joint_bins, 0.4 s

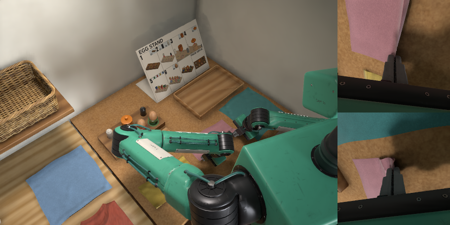R joints 28 39 -61 118 -150 80 -46, 471 -130 23, 32 14 -94, -88 -32 -35, 2. L joints 65 23 -110 118 40 -90 35, 402 65 21, 30 14 -94, -89 -31 -33, 2. Torso joints 720. Base. Camera -76 412 1070, 58 -21 -79, -33 -94 1

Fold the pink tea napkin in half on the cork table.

128 128 128 128 128 128 128 0 128 129 128 128 128 128 128 0 128 128 128 128
